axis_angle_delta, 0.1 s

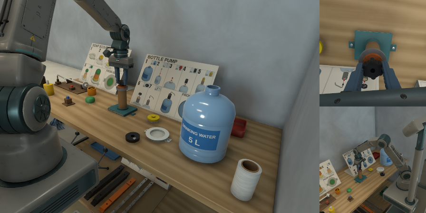R 542 148 158, 0 0 -100, -16 99 0, 33. Base. Camera -71 -474 429, 76 49 -42, 56 -83 5

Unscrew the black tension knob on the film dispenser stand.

position: 0.0 0.0 -0.1; rotation: -0.01 0.01 1.00 28.5; gripper: 2.3
base: 0.0 0.0 0.0
